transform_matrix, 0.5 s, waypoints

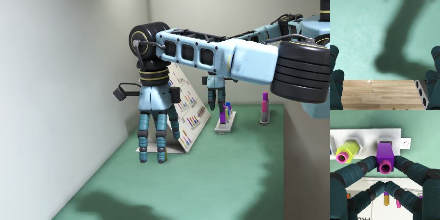R 423 -391 92, 0 0 -100, 0 100 0, 15, tips 19 -15 130, 19 16 131, -19 6 127, -19 -6 127. L 424 394 249, 0 0 -100, 0 -100 0, 112, tips 19 66 131, 19 -66 131, -19 -66 131, -19 66 131. Base. Camera 170 1223 582, 27 -92 -29, -96 -25 -8
right matrix: -1.000 0.001 -0.001 0.423 0.001 1.000 0.003 -0.391 0.001 0.003 -1.000 0.092; gripper: 0.015; thumb: 0.019 -0.015 0.130; index: 0.019 0.016 0.131; middle: -0.019 0.006 0.127; ring: -0.019 -0.006 0.127
left matrix: 1.000 0.000 -0.002 0.424 0.000 -1.000 -0.001 0.394 -0.002 0.001 -1.000 0.249; gripper: 0.112; thumb: 0.019 0.066 0.131; index: 0.019 -0.066 0.131; middle: -0.019 -0.066 0.131; ring: -0.019 0.066 0.131
base: 0.000 0.000 0.000

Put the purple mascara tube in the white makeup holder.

right matrix: -1.000 0.001 -0.006 0.424 0.001 1.000 0.014 -0.391 0.006 0.014 -1.000 0.068; gripper: 0.000; thumb: 0.019 -0.006 0.127; index: 0.019 0.000 0.125; middle: -0.019 0.000 0.124; ring: -0.019 0.000 0.124
left matrix: 1.000 0.001 -0.002 0.424 0.001 -1.000 -0.002 0.394 -0.002 0.002 -1.000 0.249
